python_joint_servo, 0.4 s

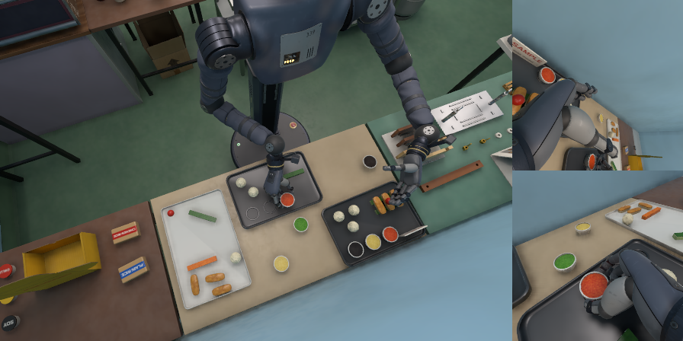R joints -12 12 -27 116 -34 -64 106, 460 -145 35, 54 35 -77, 55 -84 0, 33, tips 15 15 124, 15 81 125, 7 45 63, -10 43 56, -22 42 51. L joints 15 37 -19 93 109 -39 40, 570 152 222, 4 -99 9, -93 0 36, 96, tips 15 12 123, 21 -106 124, 4 -106 125, -13 -107 122, -28 -104 102. Torso joints 785. Base. Camera 620 -319 1041, -29 10 -95, 36 93 -1
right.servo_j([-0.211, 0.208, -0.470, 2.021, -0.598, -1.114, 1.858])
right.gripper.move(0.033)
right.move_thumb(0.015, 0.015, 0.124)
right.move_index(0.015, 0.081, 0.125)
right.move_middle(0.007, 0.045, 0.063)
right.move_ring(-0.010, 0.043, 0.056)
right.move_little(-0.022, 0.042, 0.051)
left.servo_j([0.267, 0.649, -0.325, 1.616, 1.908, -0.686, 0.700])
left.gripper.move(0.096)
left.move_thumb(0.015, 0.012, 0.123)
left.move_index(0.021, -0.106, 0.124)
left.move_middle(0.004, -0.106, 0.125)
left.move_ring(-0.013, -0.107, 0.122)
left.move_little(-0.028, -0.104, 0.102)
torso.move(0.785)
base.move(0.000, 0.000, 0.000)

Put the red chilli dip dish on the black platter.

right.servo_j([-0.213, 0.206, -0.470, 2.010, -0.602, -1.105, 1.864])
right.gripper.move(0.017)
right.move_thumb(0.015, 0.022, 0.123)
right.move_index(0.016, 0.075, 0.125)
